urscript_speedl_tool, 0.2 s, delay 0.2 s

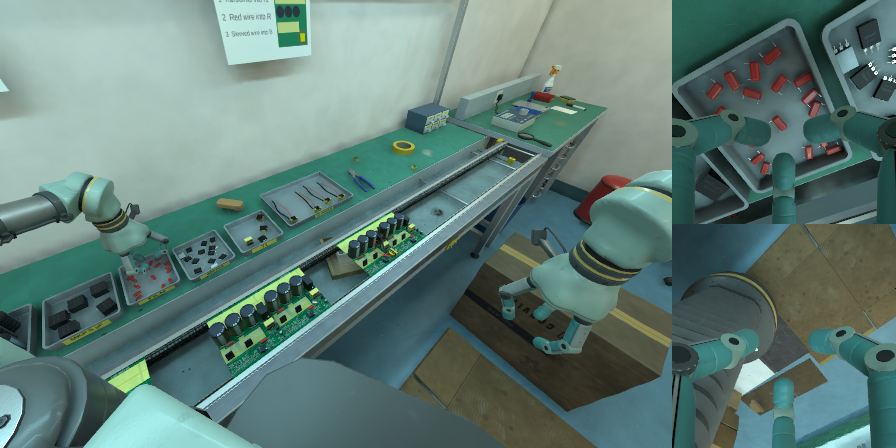R 339 402 202, 1 100 0, 87 0 -50, 45, tips 0 -31 146, 26 15 146, -27 15 147. L -493 555 434, 1 100 6, 73 -5 68, 26, tips 0 24 133, 17 -10 133, -16 -10 133. Base. Head 22 42. Camera 681, 2 68 73, 100 -3 0

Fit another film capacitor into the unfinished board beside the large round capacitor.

speedl(in_tool([0.000, 0.000, 0.000, 0.00, 0.00, 0.00]), a=5) # right
rq_move(174) # right
set_thumb([0.000, 0.000, 0.000]) # right
set_index([0.000, 0.000, 0.000]) # right
set_middle([0.000, 0.000, 0.000]) # right
speedl(in_tool([-0.010, -0.028, 0.008, 0.07, -0.09, -0.17]), a=5) # left
rq_move(223) # left
set_thumb([0.000, -0.002, -0.001]) # left
set_index([0.003, -0.003, 0.009]) # left
set_middle([-0.003, 0.001, 0.009]) # left
set_base([0.000, 0.000, 0.00])
set_head([0.00, 0.00])
